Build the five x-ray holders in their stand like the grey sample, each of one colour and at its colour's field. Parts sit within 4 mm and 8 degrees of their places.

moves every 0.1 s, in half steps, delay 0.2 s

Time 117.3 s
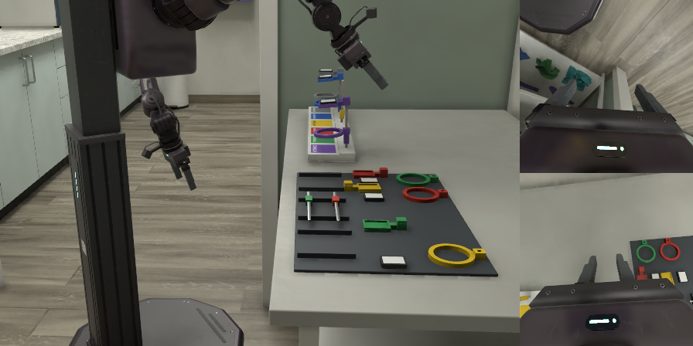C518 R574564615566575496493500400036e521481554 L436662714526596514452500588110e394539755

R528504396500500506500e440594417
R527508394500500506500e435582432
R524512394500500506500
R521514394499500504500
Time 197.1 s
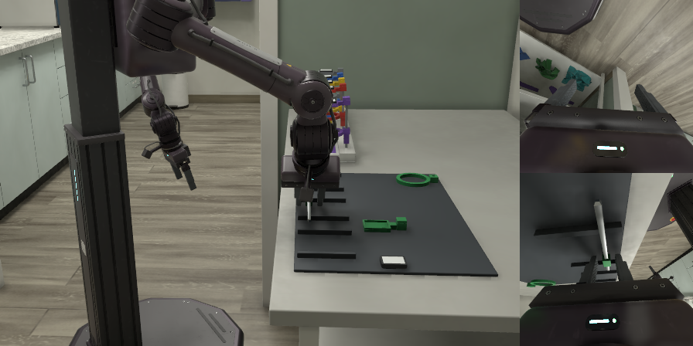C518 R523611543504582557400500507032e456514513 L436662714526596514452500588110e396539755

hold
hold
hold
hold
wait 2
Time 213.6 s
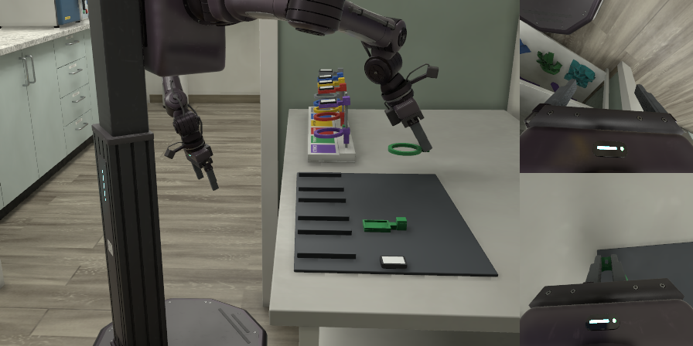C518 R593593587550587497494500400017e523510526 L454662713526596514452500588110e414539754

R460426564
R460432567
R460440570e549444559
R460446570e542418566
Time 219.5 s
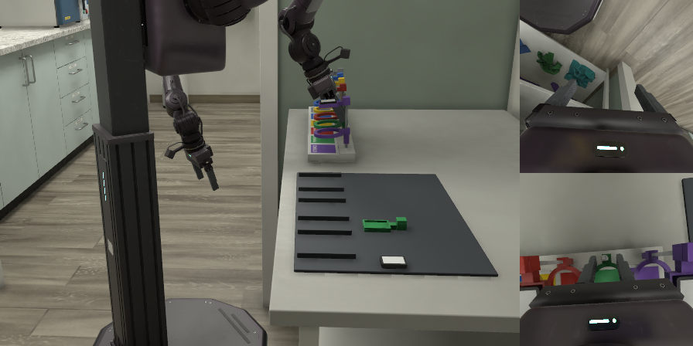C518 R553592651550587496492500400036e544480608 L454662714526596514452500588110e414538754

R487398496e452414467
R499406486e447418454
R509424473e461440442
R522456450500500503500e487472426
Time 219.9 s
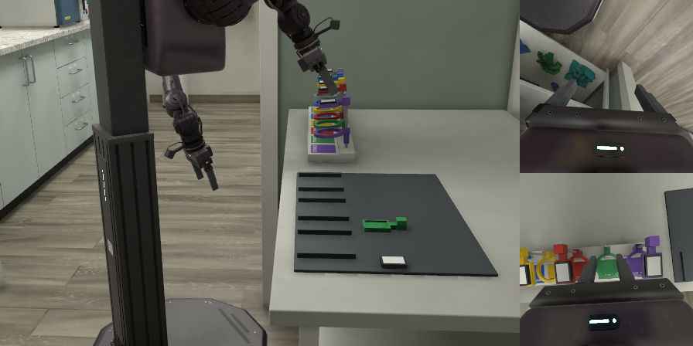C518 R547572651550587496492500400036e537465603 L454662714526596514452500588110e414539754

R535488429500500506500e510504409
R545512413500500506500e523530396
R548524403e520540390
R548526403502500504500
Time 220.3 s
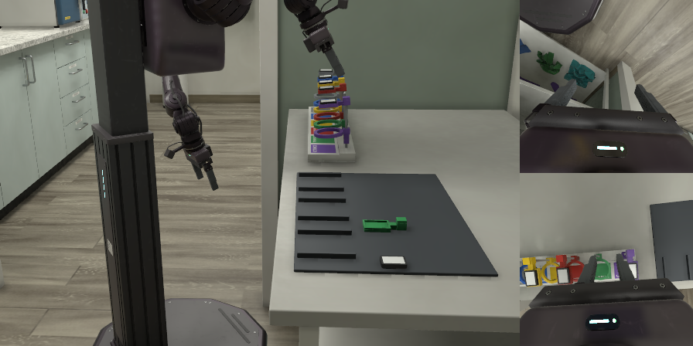C518 R552562642548588496493500400036e533458586 L454662714526596514452500588110e414539754

R547526405500500506500e506568375
R546526403500500506500e496588374
R544528402499500504500e482602375
R541528402500500506500e465620378
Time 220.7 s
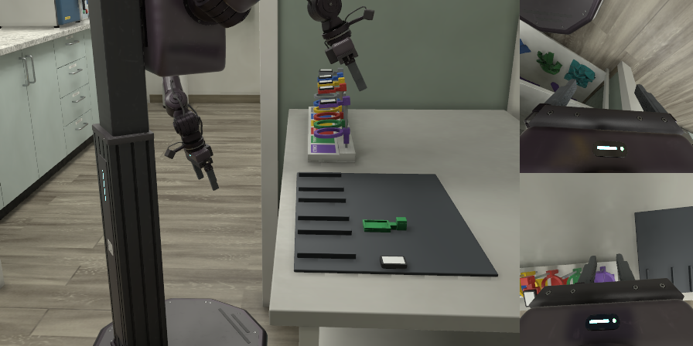C518 R563567621544590497493500400036e536470559 L454662714526596514452500588110e414538754

R537528401500502506500e450630389
R531528398500500506500e438624413
R524528397499500507500
R515526405500500508500e433580452
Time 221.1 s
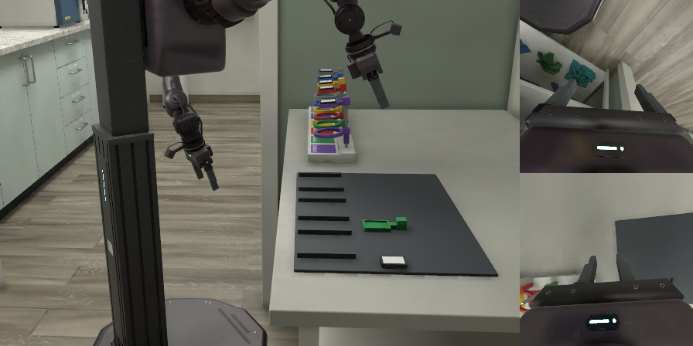C518 R572574600540592498493501400036e528496532 L454662714526596514452500588110e414538754

R508522412500500508500e438552464
R499522409500500508500e435524467
R489524403500500511500e434510472
R477522395499500513500e433500476
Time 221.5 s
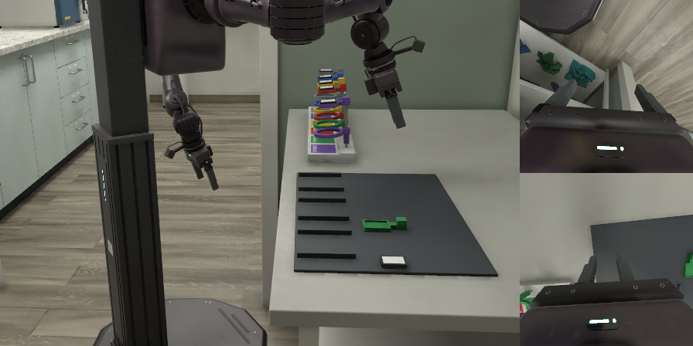C518 R576580578534594498493500400036e512515520 L454662713526596514452500588110e414538754

R465522397501500514500e430496479
R456522400501500514500e434484483
R458522398501500514500e444468487
R461522398501500514500e456456492 Le499500501
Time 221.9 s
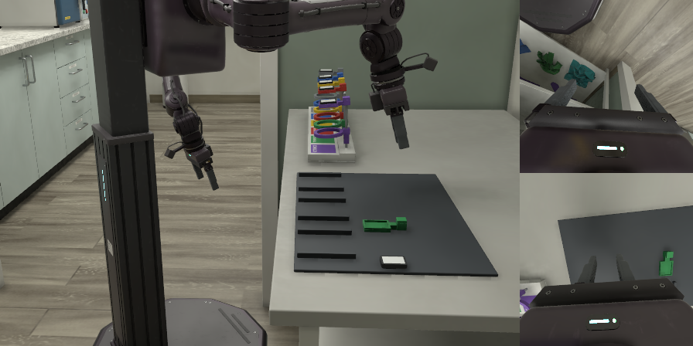C518 R572585556524597499493500400036e497516514 L454662714526596514452500588110e414538754

R466520401500500511500e463450496
R469522398499500510500e476450500
R472522395499500510500e487464502
R475522395500500508500e493480502
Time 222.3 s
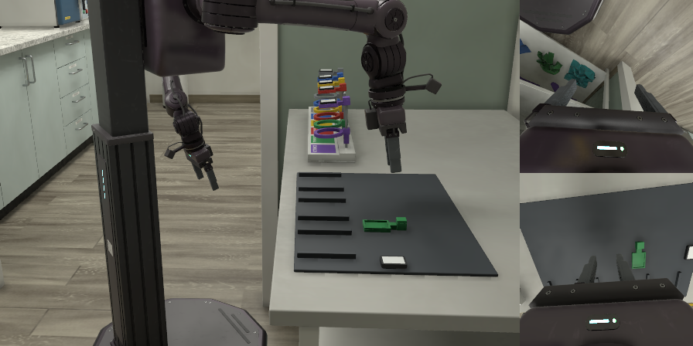C518 R564590534514599499493500400036e486507512 L454662713526596514452500588110e414539754

R476522396500500508500e504494501
R477524395500500508500e513498501
R479524396500500506500e520500502
R480522397500500506500e530502503
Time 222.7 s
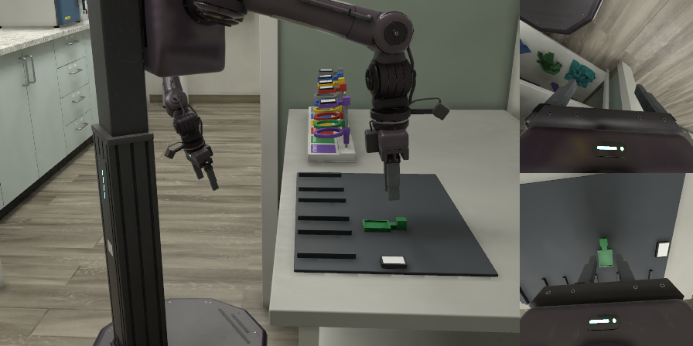C518 R558595510507600500493500400036e484502512 L454662713526596514452500588110e414538754

R482520402499500507500e537506504
R485518416499500504500
R489514435500500503500
R491506459499500501500
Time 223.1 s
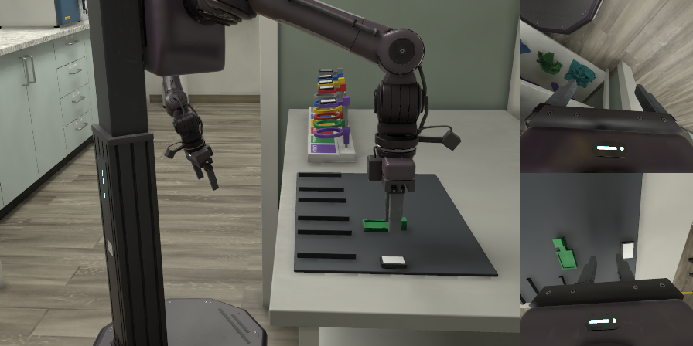C518 R554601487502600500493500400036e490502513 L454662713526596514452500588110e414538754

hold
R497498497
hold
R499498501
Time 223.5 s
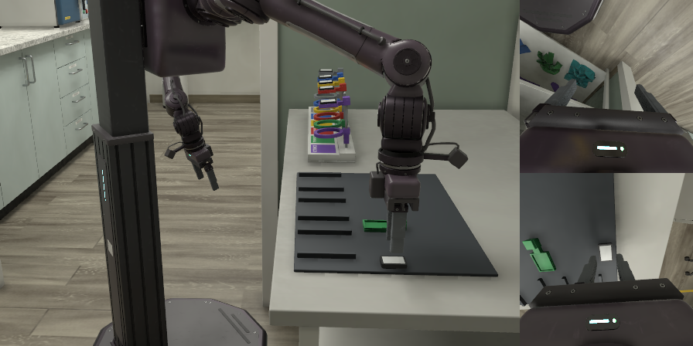C518 R553603478500600500494500400036e495503514 L454662713526596514452500588110e414539754

hold
hold
R496498504
hold
R497498503
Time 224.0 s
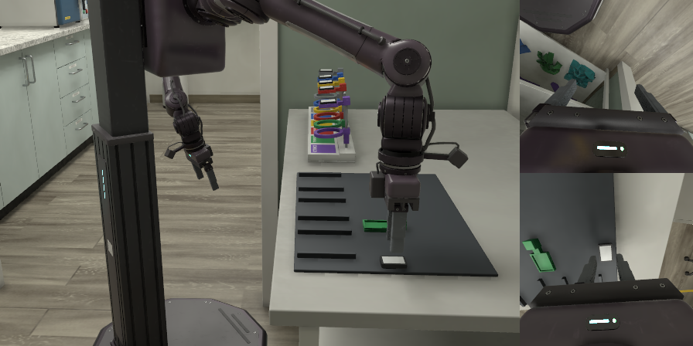C518 R553603478500600500493500400036e495503514 L454662713526596514452500588110e414539754

hold
hold
R499516499
R497532497
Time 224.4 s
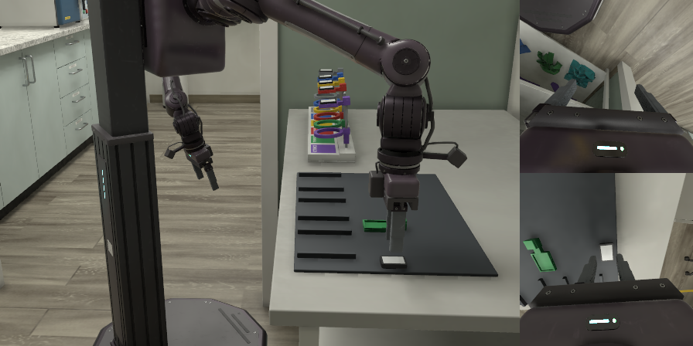C518 R553603478500600500493500400036e495503514 L454662713526596514452500588110e414539754

R497536500
R497530500500500500500
R497516500
hold
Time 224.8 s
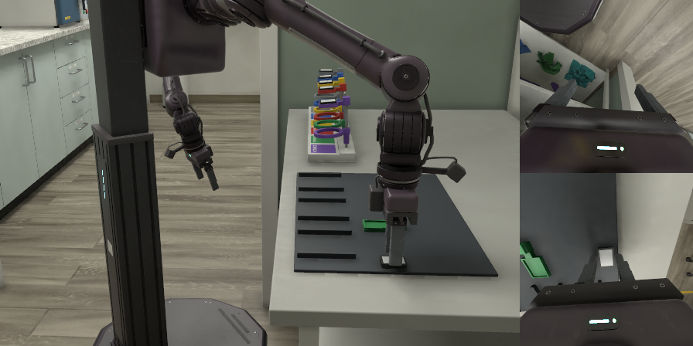C518 R553610478500600500493500400036e497505514 L454662713526596514452500588110e414539754

hold
R499498501500500500490
R499498501
hold
hold
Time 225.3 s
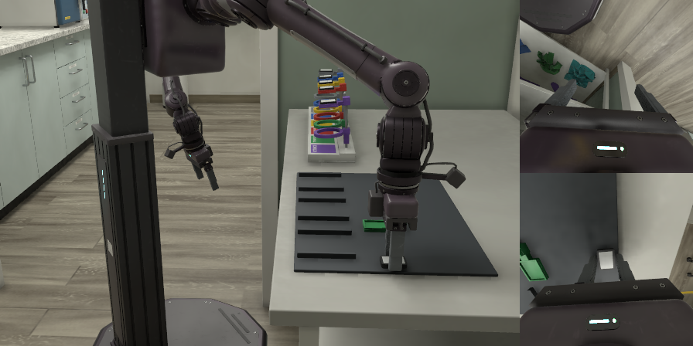C518 R553612478500600500493500400036e498505514 L454662713526596514452500588110e414539754

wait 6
R497498500
hold
hold
R496480502
R496464504
R494462521
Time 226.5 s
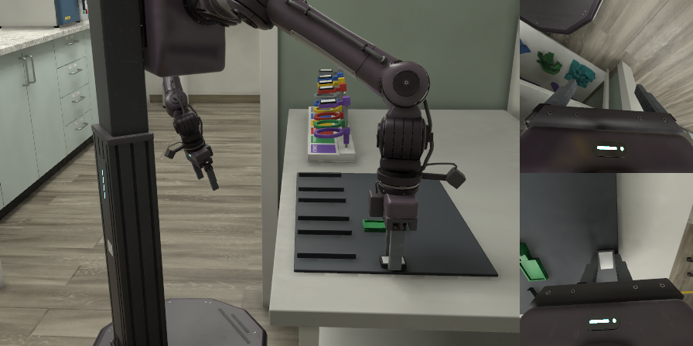C518 R553612478500600500493500400030e498505514 L454662713526596514452500588110e414539754

R493466540e470492494
R496470564e460494493
R498478582
R499490589
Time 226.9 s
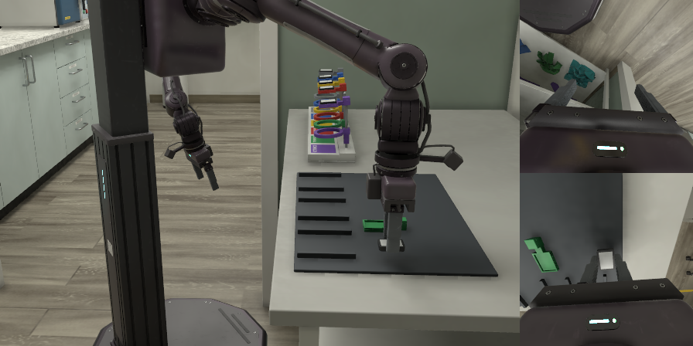C518 R552604482500600500493500400030e493503513 L454662713526596514452500588110e414538754

R502502592
R499514586
R499520578
R498522558e501510499
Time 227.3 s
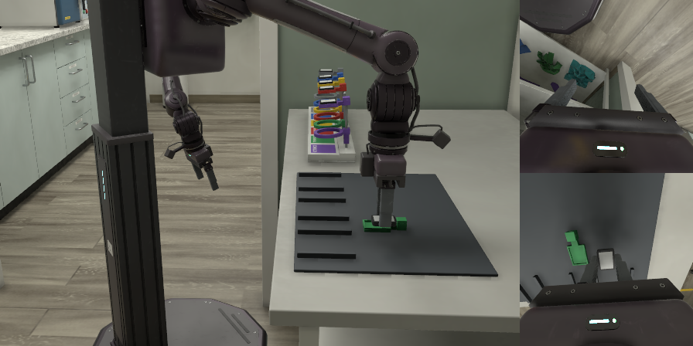C518 R553602501500600500493500400030e487501512 L454662714526596514452500588110e414539754

R496518537e501512499
R497508519
hold
R499498501
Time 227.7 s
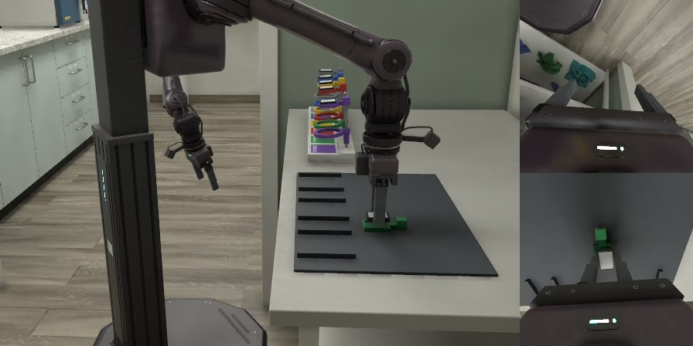C518 R553607514500600500493500400030e487503512 L454662713526596514452500588110e414539754

hold
R497500500
R497506500
R500512500500500497500
R500512500
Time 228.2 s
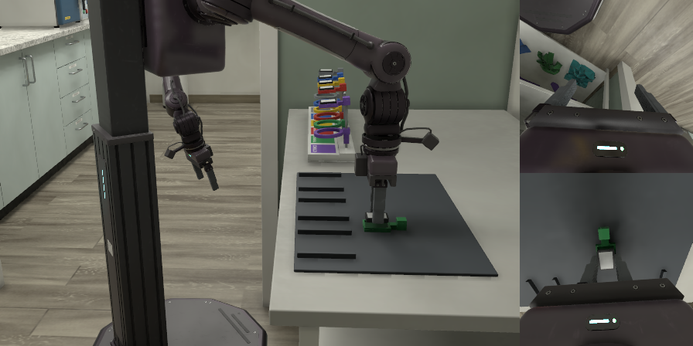C518 R553608515500600500493500400030e488503512 L454662713526596514452500588110e414539754

R499508499
R497504500
hold
hold
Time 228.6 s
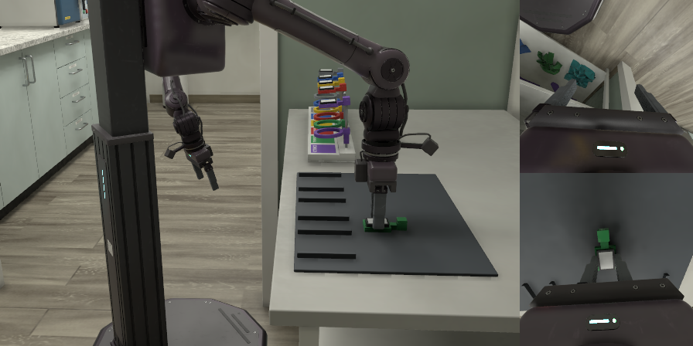C518 R553610515501600500493500400030e488504512 L454662713526596514452500588110e414539754

R497500500500500500510
R497500500500500500505
hold
hold
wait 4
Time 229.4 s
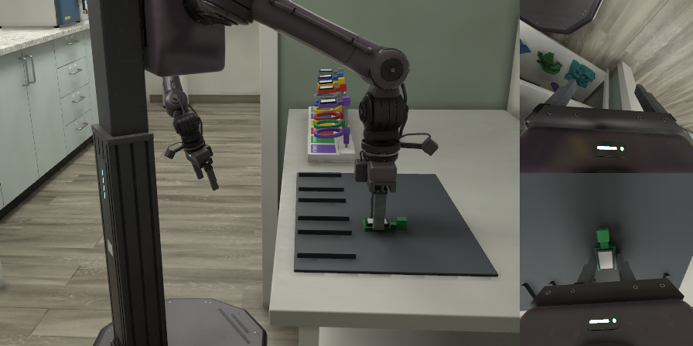C518 R553610515501600500493500400035e488504512 L454662713526596514452500588110e414539754

R499490501
R499472501
R500464500500500494500
R506472500498500487500
R514482499499500480500
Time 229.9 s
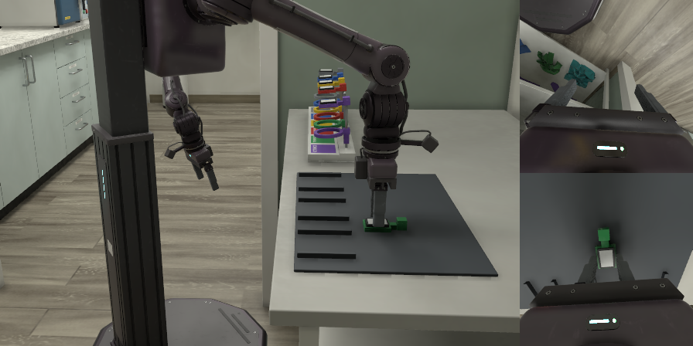C518 R553608515501600500493500400035e487503512 L454662713526596514452500588110e414539754

R520492499499500472500
R524496498497500468500e446504499
R527494498497500465500e445512501
R525494499497500465500
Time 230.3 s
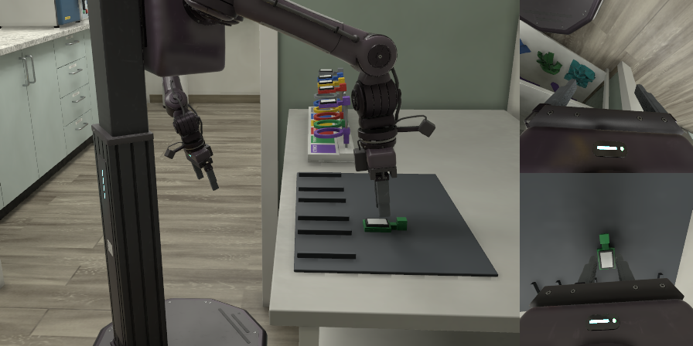C518 R556604514515599499493500400035e479502512 L454662713526596514452500588110e414539754

R524494500499500466500
R520494499499500472500
R514494499499500477500
R506496500499500486500
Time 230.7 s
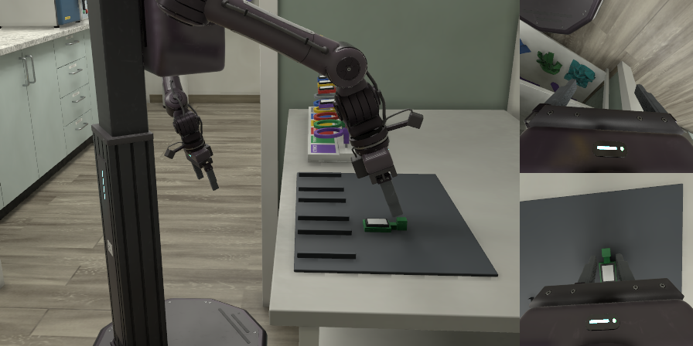C518 R562603514540592497493500400035e468504512 L454662713526596514452500588110e414538754

R500498500
hold
hold
hold
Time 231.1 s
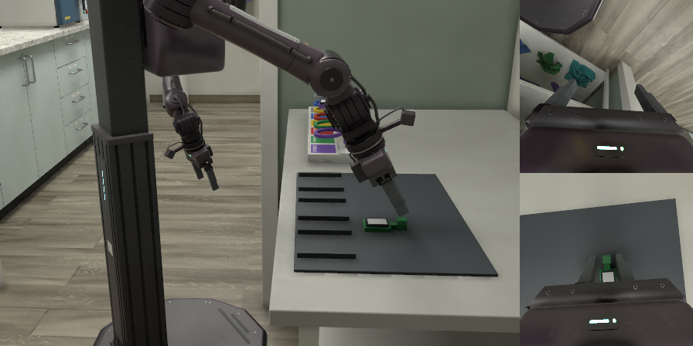C518 R564602514550587497493500400035e464505513 L454662713526596514452500588110e414539754

R500516500
R501532501
R500536500e514518497
R497530500
R497516500
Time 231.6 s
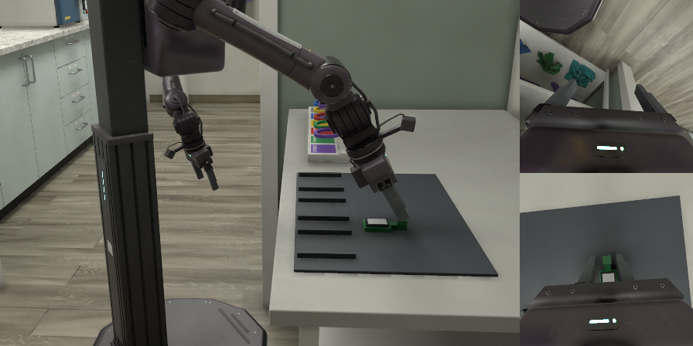C518 R565606514550587497493500400035e466506513 L454662713526596514452500588110e414539754

R497504500499500499500
hold
R497498500500500500465
hold
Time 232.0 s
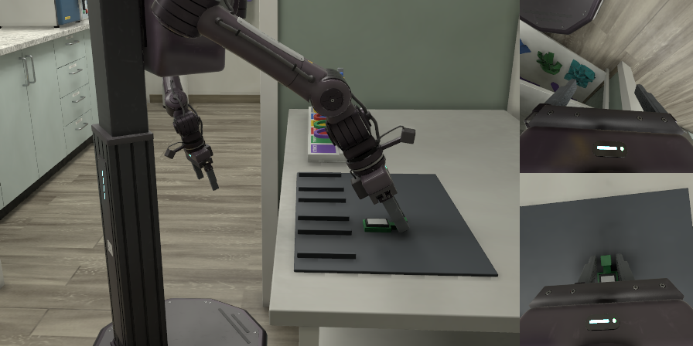C518 R565611514550587497493500400035e468508512 L454662713526596514452500588110e414539754

hold
hold
hold
hold
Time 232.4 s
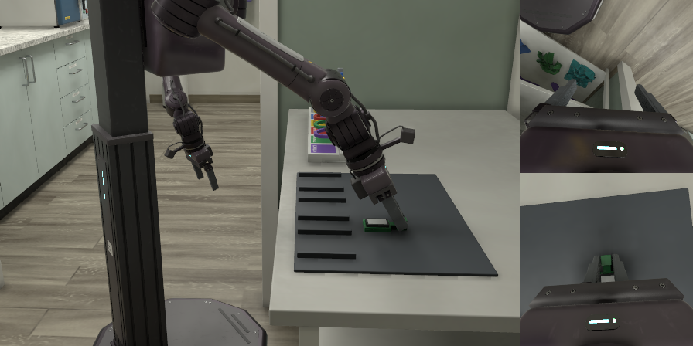C518 R565611514550587497493500400018e468508512 L454662713526596514452500588110e414539754

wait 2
R499478501
R499458507
R507456525
R517464546e503500500
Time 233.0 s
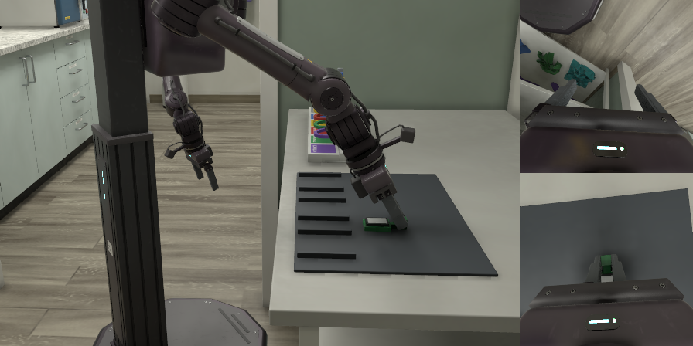C518 R565609514550587497494500400017e467508512 L454662713526596514452500588110e414539754

R528470567e518506498
R536472585e541508494
R538472592e552510494
R536470593e559510495
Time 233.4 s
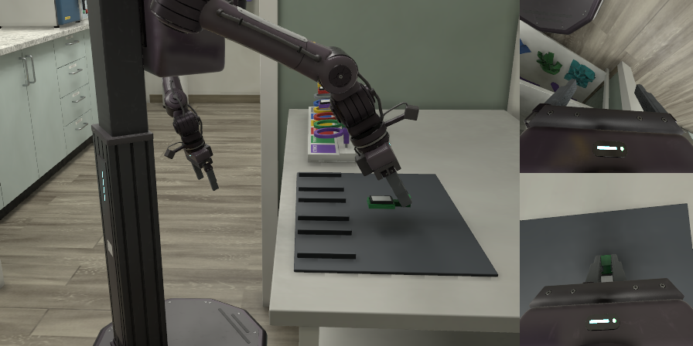C518 R569601523550587497493500400017e468507512 L454662713526596514452500588110e414539754

R532468595e565510497
R529464595e571508500
R525462594e574508506
R519460594e578506510
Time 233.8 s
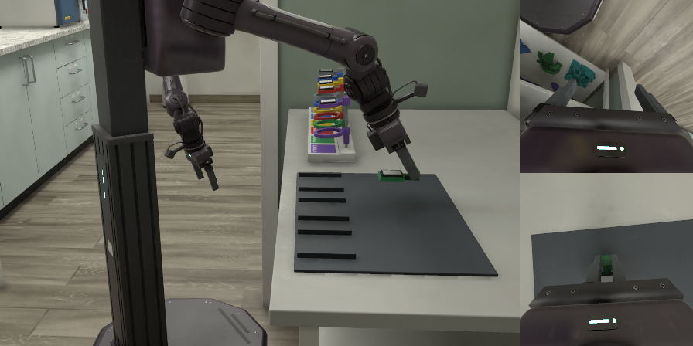C518 R577595544550587497493500400017e481509512 L454662713526596514452500588110e414539754

R514458594e581506518
R509458593500502500500
R509454593
R505452595
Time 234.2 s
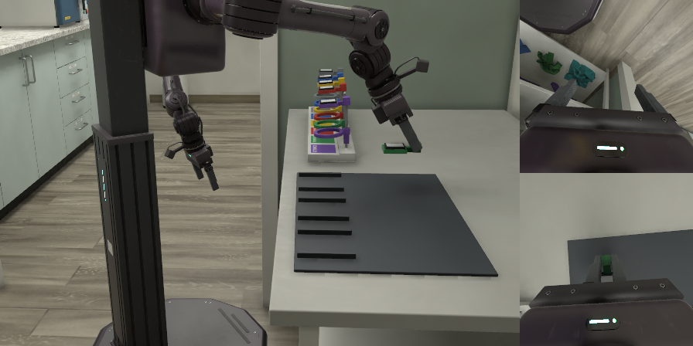C518 R582586565550587497493500400017e497510514 L454662713526596514452500588110e414539754

R501452593
R499454589
R494464571e569480550 Le500500500
R494474551e547468541
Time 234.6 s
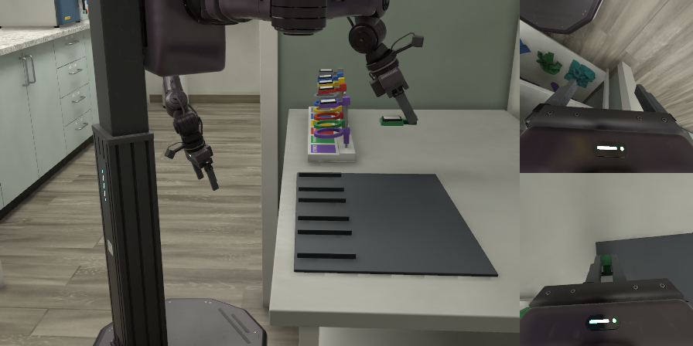C518 R584576585550587496493500400017e517510522 L454662714526596514452500588110e414539754

R496476540e535458535
R493480537e531456534
R489476550e536450544
R482474573e548436572
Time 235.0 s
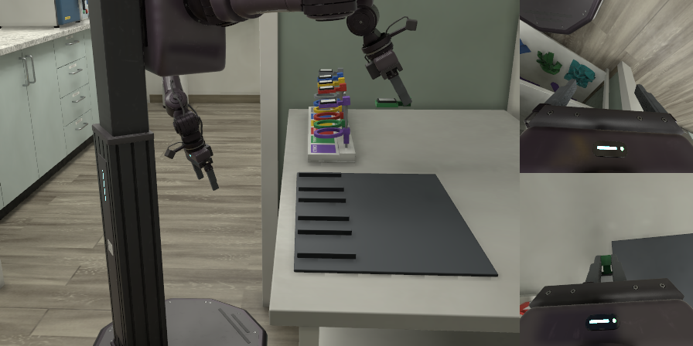C518 R583570598550587496492500400017e529504532 L454662714526596514452500588110e414539754

R470474592e550422593
R460478596e538412603
R451486594e523410611
R444496590e509412620
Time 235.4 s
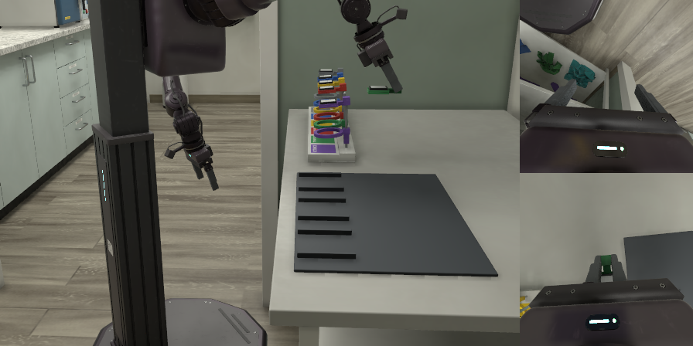C518 R580565613550587496492500400017e539490546 L454662713526596514452500588110e414538754

R440506583e501428620
R434512578e496448619
R429520574e492464615
R430524566e493484608
